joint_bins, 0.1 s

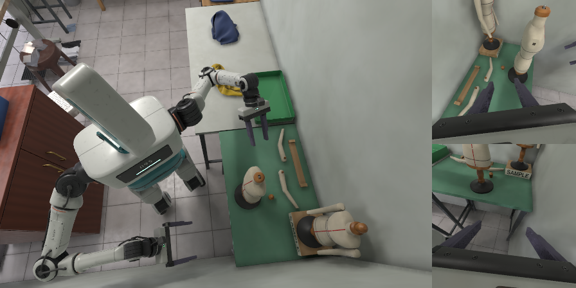R joints 50 51 -67 124 -117 50 2, 428 -36 910, 30 64 -71, 91 -42 0, 128. L joints 123 139 -86 136 -77 85 -5, 274 448 1068, 65 -18 -74, -14 -98 12, 58. Torso joints 379. Base. Camera 498 75 1950, -33 21 -92, 58 81 -2

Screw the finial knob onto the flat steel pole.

127 128 128 128 127 127 128 255 125 123 112 125 111 118 141 115 129 128 128 128
